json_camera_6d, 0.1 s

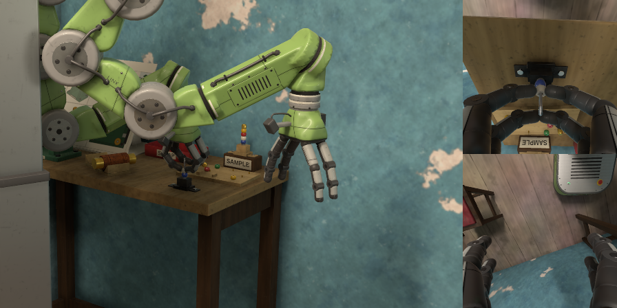R 132 58 1490, -3 97 24, -60 -21 77, 126, tips 18 -74 147, 18 74 147, -18 74 147, -18 -74 147. L -112 38 1992, 12 87 48, -85 -16 51, 9, tips 18 13 131, 18 -12 131, -18 -6 131, -18 6 131. Base. Camera 1395, 3 -97 -24
{"right": {"position": [0.132, 0.058, 1.490], "rotation": [-0.800, 0.119, -0.588, -0.599, -0.214, 0.771], "gripper": 0.126, "thumb": [0.018, -0.074, 0.147], "index": [0.018, 0.074, 0.147], "middle": [-0.018, 0.074, 0.147], "ring": [-0.018, -0.074, 0.147]}, "left": {"position": [-0.112, 0.038, 1.992], "rotation": [-0.519, 0.467, -0.716, -0.846, -0.160, 0.509], "gripper": 0.009, "thumb": [0.018, 0.013, 0.131], "index": [0.018, -0.012, 0.131], "middle": [-0.018, -0.006, 0.131], "ring": [-0.018, 0.006, 0.131]}, "base": [0.000, 0.000, 0.000]}

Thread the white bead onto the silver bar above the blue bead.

{"right": {"position": [0.132, 0.058, 1.490], "rotation": [-0.800, 0.120, -0.588, -0.599, -0.214, 0.771], "gripper": 0.126, "thumb": [0.018, -0.074, 0.147], "index": [0.018, 0.074, 0.147], "middle": [-0.018, 0.074, 0.147], "ring": [-0.018, -0.074, 0.147]}, "left": {"position": [-0.112, 0.038, 1.992], "rotation": [-0.519, 0.466, -0.716, -0.846, -0.159, 0.509], "gripper": 0.000, "thumb": [0.018, 0.011, 0.130], "index": [0.018, -0.008, 0.129], "middle": [-0.018, -0.003, 0.129], "ring": [-0.018, 0.003, 0.129]}, "base": [0.000, 0.000, 0.000]}
